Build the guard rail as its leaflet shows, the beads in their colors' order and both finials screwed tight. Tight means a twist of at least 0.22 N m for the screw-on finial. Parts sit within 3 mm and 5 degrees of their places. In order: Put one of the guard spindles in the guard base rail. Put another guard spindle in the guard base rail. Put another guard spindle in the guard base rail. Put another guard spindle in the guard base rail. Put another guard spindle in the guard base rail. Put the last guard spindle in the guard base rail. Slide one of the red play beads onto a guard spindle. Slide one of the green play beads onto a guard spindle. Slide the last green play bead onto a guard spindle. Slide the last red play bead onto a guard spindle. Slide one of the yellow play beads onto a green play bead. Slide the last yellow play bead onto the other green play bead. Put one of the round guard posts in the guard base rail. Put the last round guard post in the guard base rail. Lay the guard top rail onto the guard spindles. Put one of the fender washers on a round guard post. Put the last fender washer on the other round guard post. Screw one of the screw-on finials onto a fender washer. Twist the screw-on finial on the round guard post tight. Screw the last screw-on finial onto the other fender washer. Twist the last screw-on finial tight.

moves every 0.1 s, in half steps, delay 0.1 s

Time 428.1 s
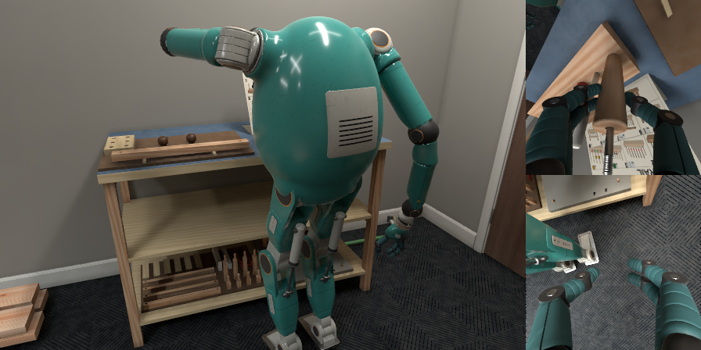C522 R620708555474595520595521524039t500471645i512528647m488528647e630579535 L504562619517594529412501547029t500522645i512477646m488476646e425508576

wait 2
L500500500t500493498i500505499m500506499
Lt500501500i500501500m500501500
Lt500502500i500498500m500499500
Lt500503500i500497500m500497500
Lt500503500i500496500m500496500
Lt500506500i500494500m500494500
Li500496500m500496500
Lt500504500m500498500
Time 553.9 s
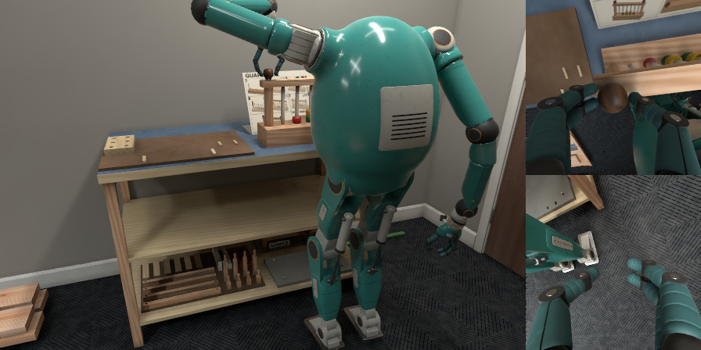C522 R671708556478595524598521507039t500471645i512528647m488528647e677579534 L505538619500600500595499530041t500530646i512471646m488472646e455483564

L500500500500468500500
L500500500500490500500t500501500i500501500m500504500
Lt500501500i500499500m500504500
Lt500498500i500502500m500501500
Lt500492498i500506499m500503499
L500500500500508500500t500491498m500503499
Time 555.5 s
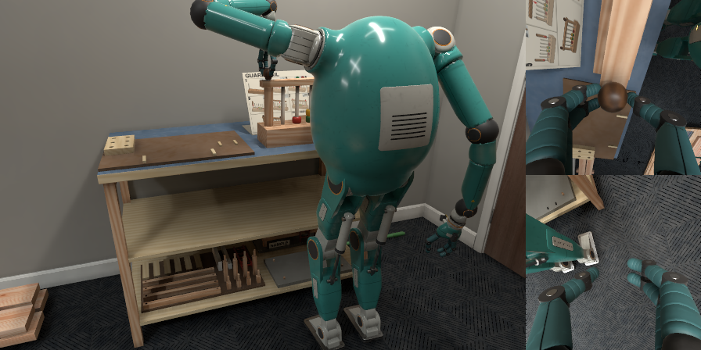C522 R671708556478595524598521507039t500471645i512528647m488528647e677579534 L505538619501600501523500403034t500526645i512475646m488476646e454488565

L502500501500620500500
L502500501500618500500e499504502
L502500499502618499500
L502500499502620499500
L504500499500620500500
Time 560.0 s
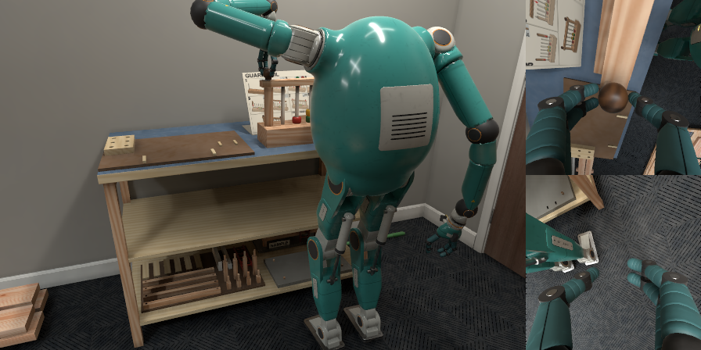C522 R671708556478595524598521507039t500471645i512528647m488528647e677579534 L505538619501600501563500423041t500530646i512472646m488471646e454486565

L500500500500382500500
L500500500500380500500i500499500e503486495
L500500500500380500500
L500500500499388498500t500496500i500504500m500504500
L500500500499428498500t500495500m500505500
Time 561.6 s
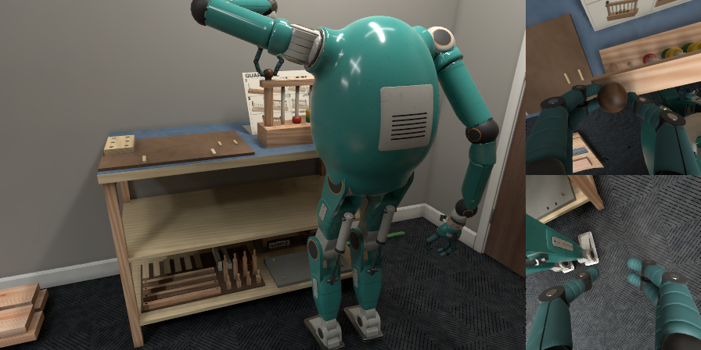C522 R671708556478594524598521507039t500471645i512528647m488528647e677579534 L505538619500600501597500477034t500526645i512474646m488475647e455485565

L500500500500618500500t500487496i500510497m500509497
L501500502500620500500i500511497m500510497e499506502
L501500502501620502500
L501500502501618502500i500510498
L502500501500620500500
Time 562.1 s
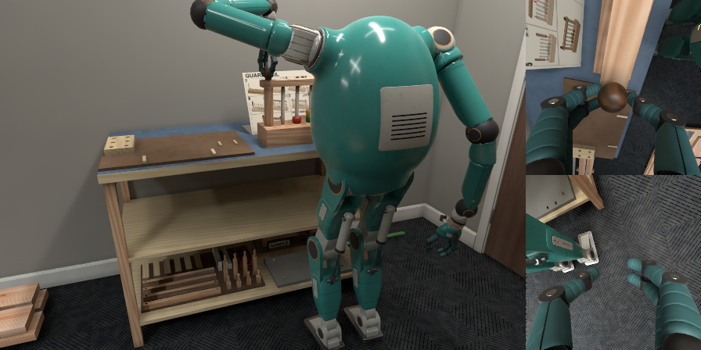C522 R671708556478595524598521507039t500471645i512528647m488528647e677579534 L505538619500600501512501401033t500526645i512475646m488476646e454488565

L502500501500618500500
L502500501500618500500e499506502
L502500501500618500500
L502500501500620500500
L504500499501620502500
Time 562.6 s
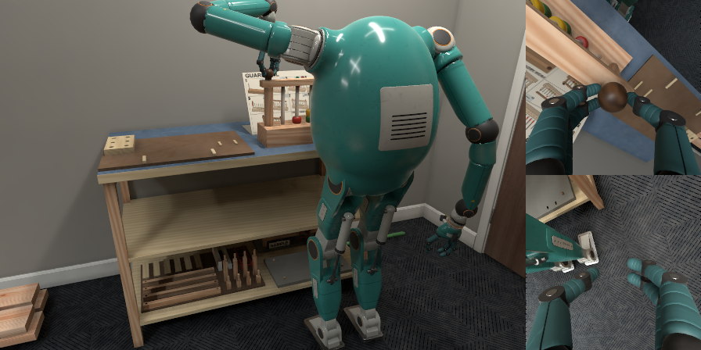C522 R671708556478595524598521507039t500471645i512528647m488528647e677579534 L505538620500600501417501445033t500526645i512475646m488476646e453491566

L504500499501620502500
L504500499500620500500e499508502
L504500499500618500500
L502500499500618500500
L501500498500618500500
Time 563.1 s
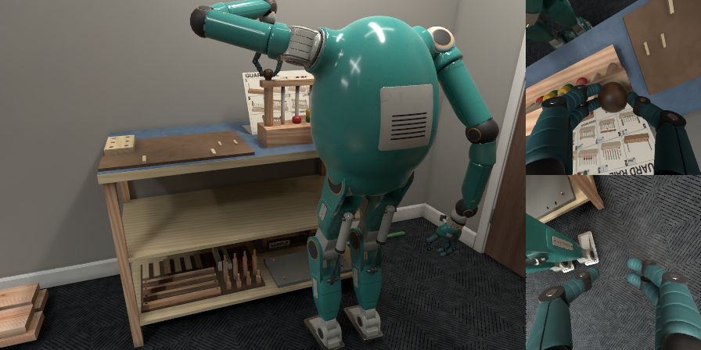C522 R671708556478595524598521507039t500471645i512528647m488528647e677579534 L505538620500600502408500540033t500526645i512476646m488476646e453494568

L501500498500620500500
L501500498501620502500e500510506
L501500498501620502500
L501500498500618500500
L501500498500618500500
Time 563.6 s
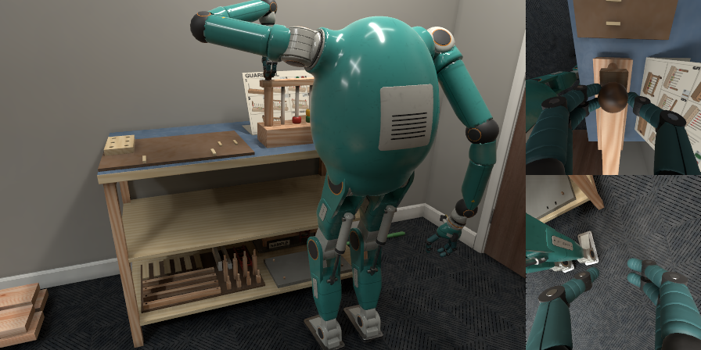C522 R671708556478595524598521507039t500471645i512528647m488528647e677579534 L505538620501600501495499600033t500526645i512476646m488476646e452499569

L499500498501612502500t500490497i500507498m500506498e502510506
L499500498501574502500t500496499i500502499m500502499
L499500498500532500500t500501500i500499500m500499500
L500500500500510500500t500502500i500498500m500498500
L500500500500502500500t500503500i500497500m500497500
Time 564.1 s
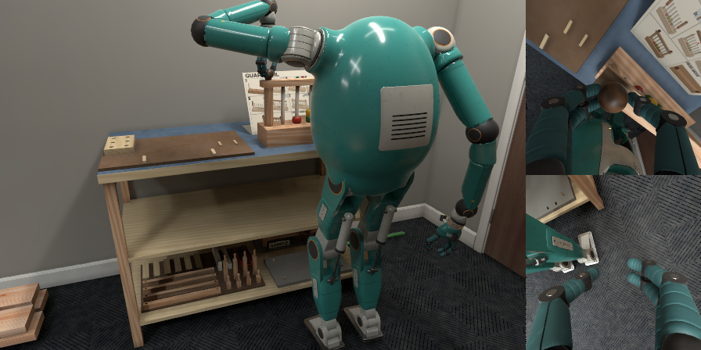C522 R671708556478595524598521507039t500471645i512528647m488528647e677579534 L505538620501600501559499581037t500528646i512474646m488475646e452500570

hold
Lm500498500
L500500500500492500500i500499500m500498500
L500500500500454500500i500499500
L500500500500412500500
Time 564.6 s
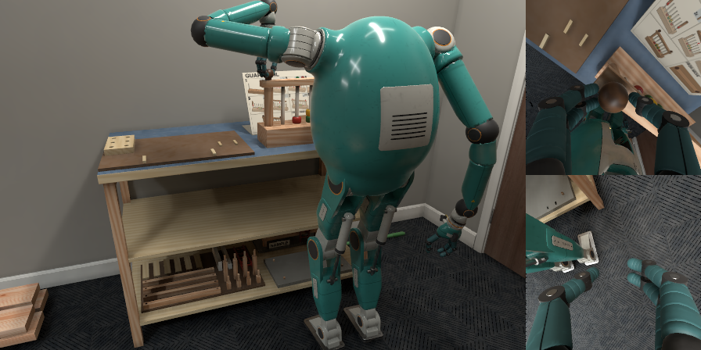C522 R671708556478595524598521507039t500471645i512528647m488528647e677579534 L505538620500600501546499589041t500530646i512472646m488472646e452500570

L500500500499394498500
L500500500499390498500e500482492
L500498500498388499500
L500498500498390501500m500499500
L500498500500390500500
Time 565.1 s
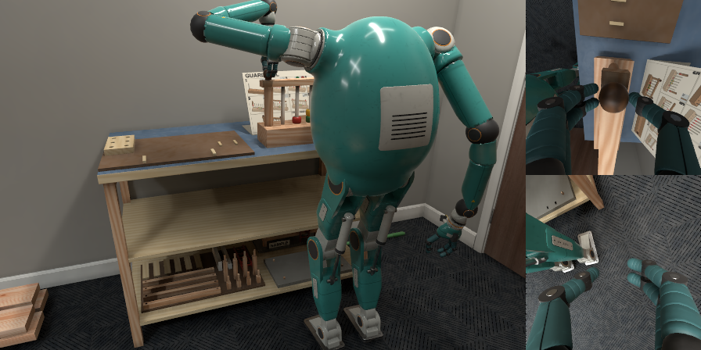C522 R671708556478595524598521507039t500471645i512528647m488528647e677579534 L505538619501600500449500586042t500530646i512471646m488472646e453496569

L500500500500388500500
L500500500499388498500e502484491
L500500500499388498500
L500500500500390500500
L500502500500390500500
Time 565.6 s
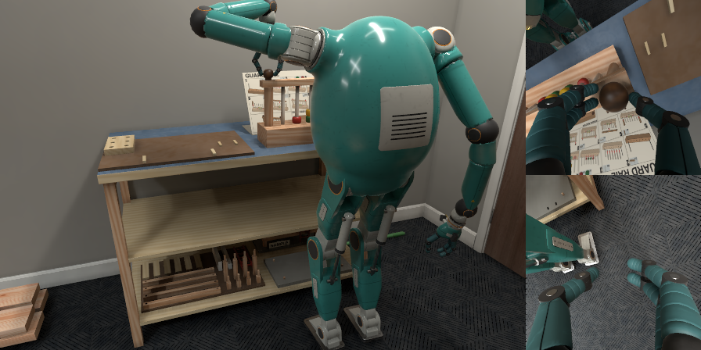C522 R671708556478595524598521507039t500471645i512528647m488528647e677579534 L505538619501600501400501500042t500530646i512471646m488471646e453493567

L500500500500390500500
L500498500499388498500e502484493
L500500500499388498500
L500500500500390500500
L500500500500390500500
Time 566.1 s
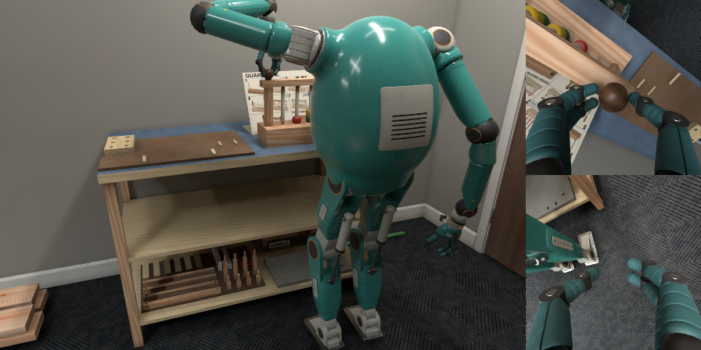C522 R671708556478595524598521507039t500471645i512528647m488528647e677579534 L505538620500600501458501409042t500530646i512471646m488471646e453490566

L500498500499388498500
L500500500499388498500e503484495
L500500500500390500500
L502500499500390500500
L500498500499388498500
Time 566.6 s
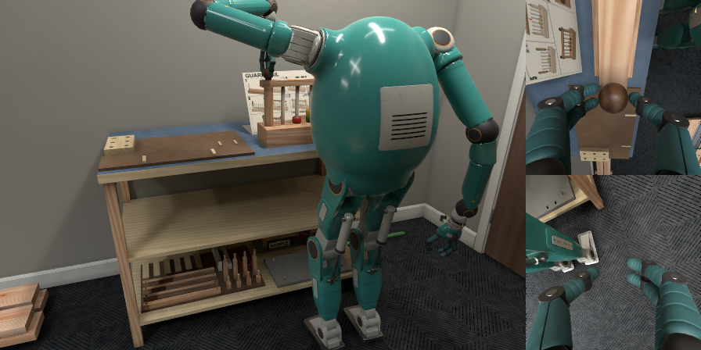C522 R671708556478595524598521507039t500471645i512528647m488528647e677579534 L505538620500600501548501412042t500530646i512471646m488471646e454487565

L500500500499388498500
L500500500500396500500t500496500i500504500m500503500
L500500500500432500500t500495500m500504500
L500500500500470500500t500495500i500504500e503490497
L500500500500490500500t500499500i500504500m500504500
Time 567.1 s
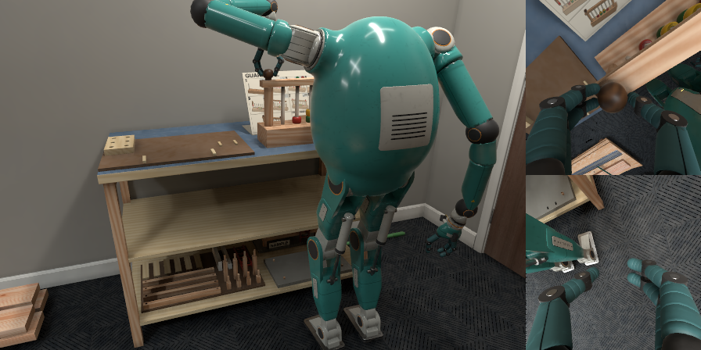C522 R671708556478595524598521507039t500471645i512528647m488528647e677579534 L505538620500600501595500467037t500527646i512474646m488473646e454485565

Lt500493498i500504499m500504499
Lt500480493i500514496m500514496
Lt500468486i500523492m500523492
L500498500500508500500t500466483i500526490m500526490
L498498501500548500500t500466483i500527490m500527490
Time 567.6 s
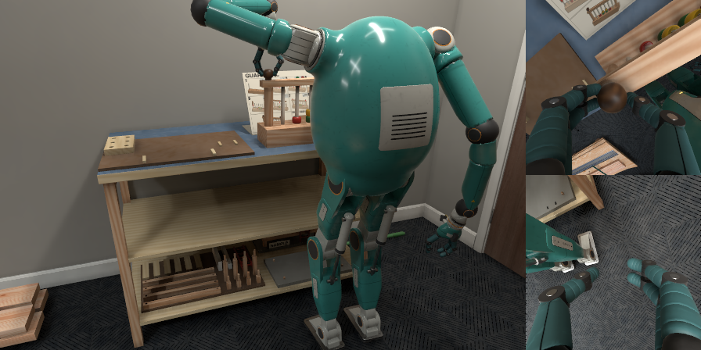C522 R671708556478595524598521507039t500471645i512528647m488528647e677579534 L505538620500600501594500466032t500525645i512476646m488475646e455485564

L498498501500592500500
L498498501500612500500
L498498501500616500500
L500498500501618502500e499506502
L501498502501618502500
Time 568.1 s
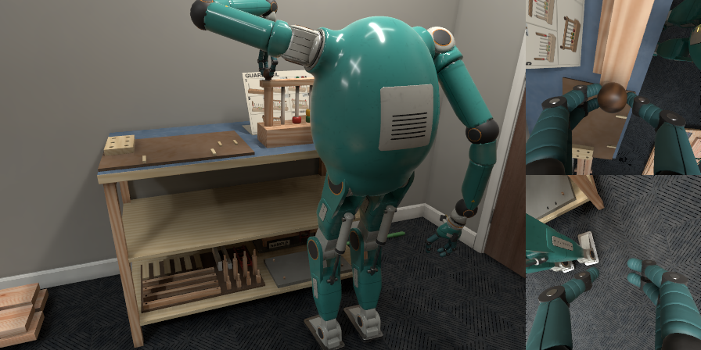C522 R671708556478595524598521507039t500471645i512528647m488528647e677579534 L505538619500600501513501401032t500525645i512476646m488475646e454488565

L501498502500616500500
L501498502500616500500
L501498502500616500500
L502498501500616500500e499506502
L502498501500616500500
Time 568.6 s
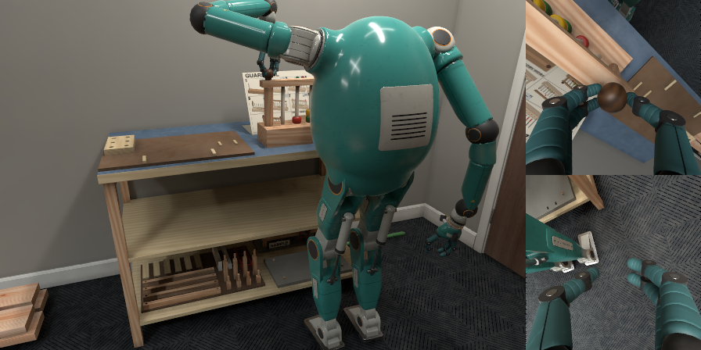C522 R671708556478595524598521507039t500471645i512528647m488528647e677579534 L505538619500600501419501441032t500525645i512476646m488475646e453491566

L502498501500616500500
L504498501500618500500
L504498501501614502500
L504498501502600499500e501506504
L504498499500582500500
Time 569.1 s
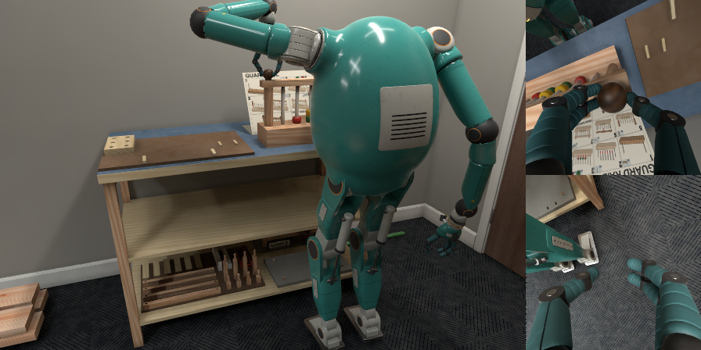C522 R671708556478595524598521507039t500471645i512528647m488528647e677579534 L505538620500600501404500529032t500525645i512476646m488475646e453494567

L504498499500560500500
L504498499500544500500
L504498499500538500500
L504498499500536500500
L504498499500534500500
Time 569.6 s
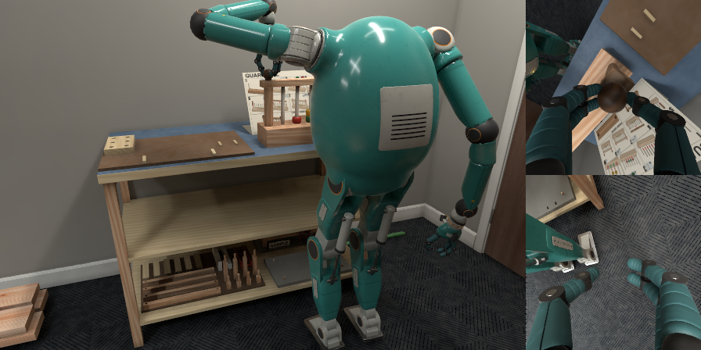C522 R671708556478595524598521507039t500471645i512528647m488528647e677579534 L505538620501600501426500567032t500525645i512476646m488475646e453495568

L504498499500534500500
L503498497500536500500
L503498497500536500500
L503498497500526500500
L503498497500518500500
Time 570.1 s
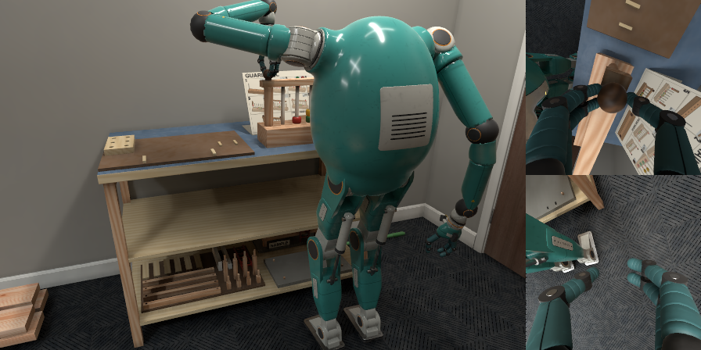C522 R671708556478595524598521507039t500471645i512528647m488528647e677579534 L505538620500600501450500586032t500525645i512476646m488475646e452497568

L503498497502514499500
L503498497500512500500
L503498497500512500500
L503498497500514500500e499494496
L503498497500514500500
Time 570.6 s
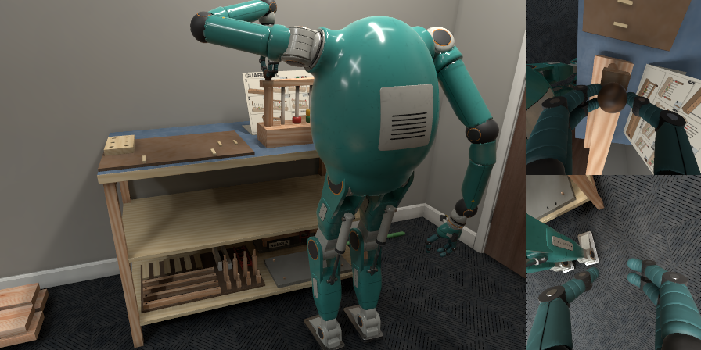C522 R671708556478595524598521507039t500471645i512528647m488528647e677579534 L505538620500600501460499592032t500525645i512476646m488475646e452497568

L503498497500512500500
L503498497500512500500
L500500500500498500500
hold
hold
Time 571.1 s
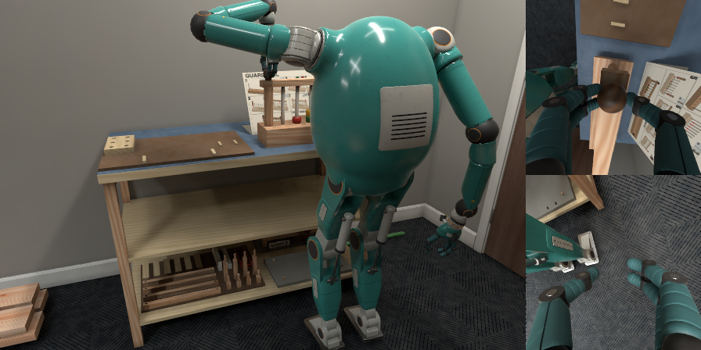C522 R671708556478595524598521507039t500471645i512528647m488528647e677579534 L505539620500600501461500592032t500525645i512476646m488475646e453497569

L501500498500502500500
hold
hold
L502500499500504500500
L500500500500510500500
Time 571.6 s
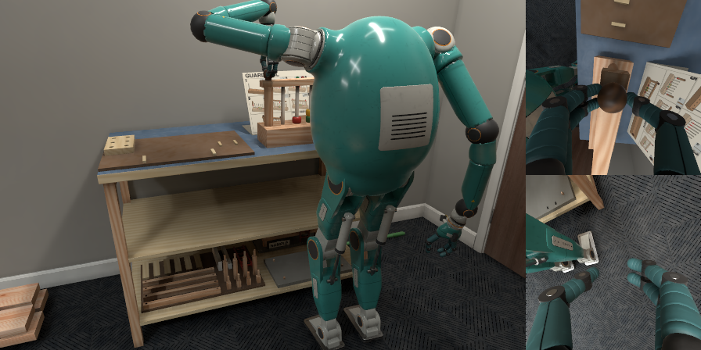C522 R671708556478595524598521507039t500471645i512528647m488528647e677579534 L505539620500600500462500593032t500525645i512476646m488475646e453497569

hold
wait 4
Lt500481493i500515495m500515495
Lt500498500i500502500m500502500
Lt500501500i500499500m500499500
Lt500502500i500498500m500498500
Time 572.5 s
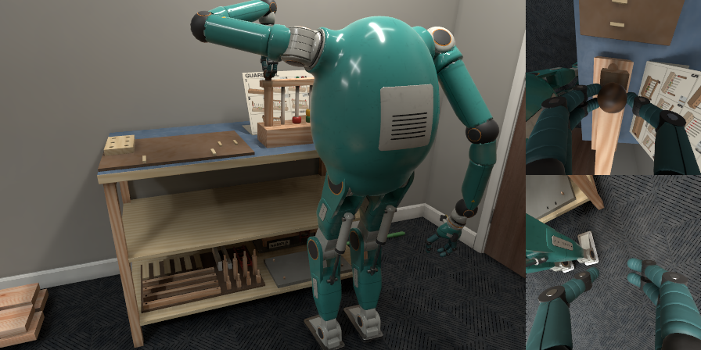C522 R671708556478595524598521507039t500471645i512528647m488528647e677579534 L505538620500600500465500594034t500526645i512475646m488474646e453497569

L502500499t500503500i500497500m500497500
Lt500507500i500493500m500493500
Lt500509500i500492500m500493500
Lt500507500
Lt500503500
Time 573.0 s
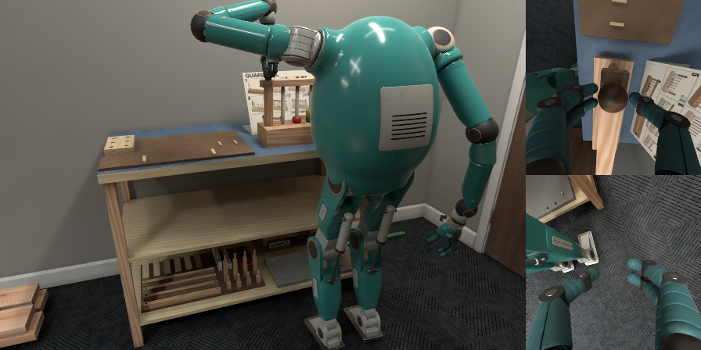C522 R671708556478595524598521507039t500471645i512528647m488528647e677579534 L505538620500600500466500594051t500535645i512467646m488467646e453497569

hold
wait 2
L498492501
L498480501
L499462498
L501440496
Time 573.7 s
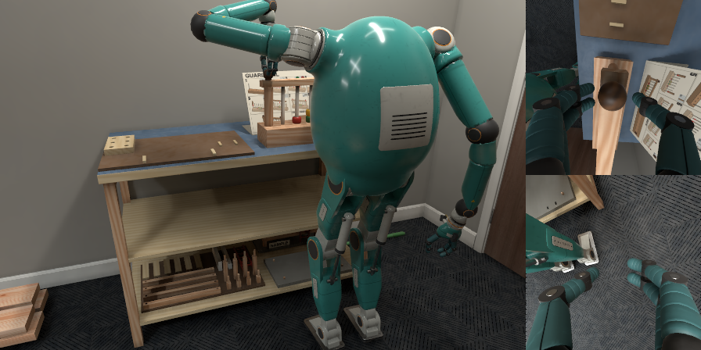C522 R671708556478595524598521507039t500471645i512528647m488528647e677579534 L505535620500600500466500594053t500536645i512466646m488466646e453495569

L506434484e508454490
L514446459e505450472
L523464430
L531482405
L532498399
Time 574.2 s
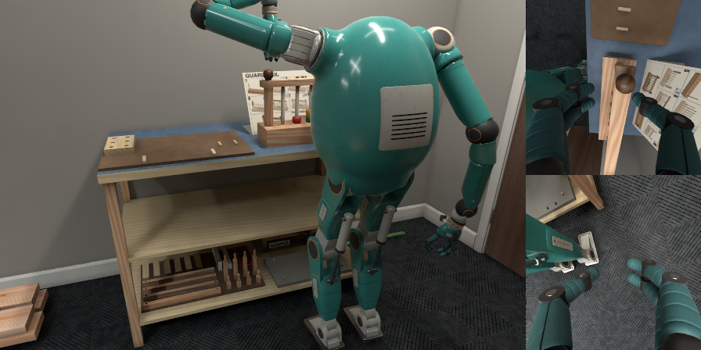C522 R671708556478594524598521507039t500471645i512528647m488528647e677579534 L509522608500600501466499594053t500536645i512466646m488466646e453486561

L528502408
L523502430
L516500457
L509500477
L504500491
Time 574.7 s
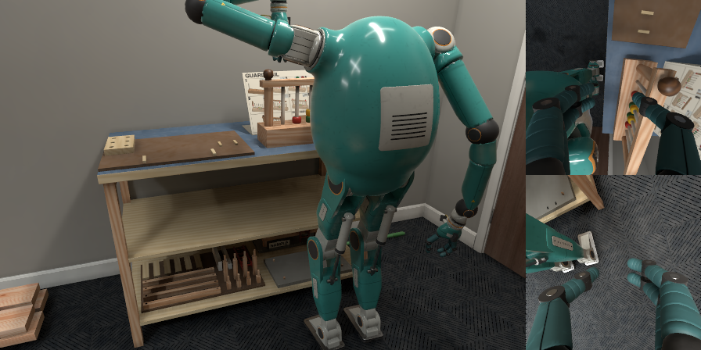C522 R671708556478595524598521507039t500471645i512528647m488528647e677579534 L515522590500600501466499594053t500536645i512466646m488466646e453483552

hold
L500500500
hold
hold
hold
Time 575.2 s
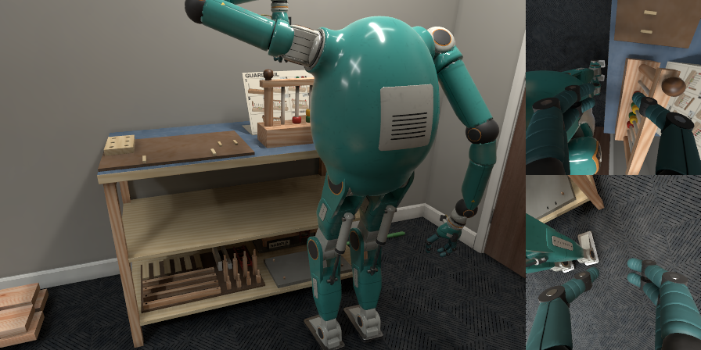C522 R671708556478595524598521507039t500471645i512528647m488528647e677579534 L515522589501600500466500594053t500536645i512466646m488466646e453483552

hold
hold
hold
hold
hold
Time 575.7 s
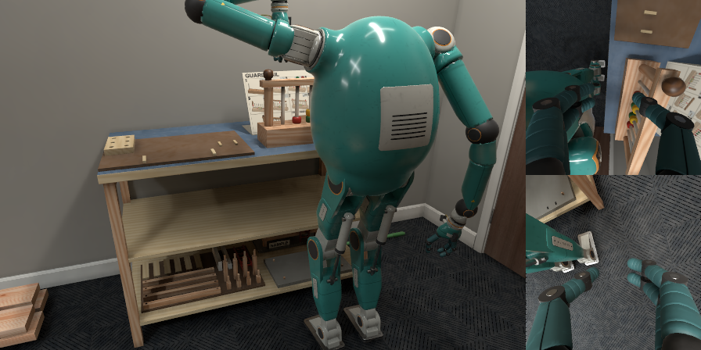C522 R671708556478595524598521507039t500471645i512528647m488528647e677579534 L515522589501600500466500594053t500536645i512466646m488466646e453483552

done
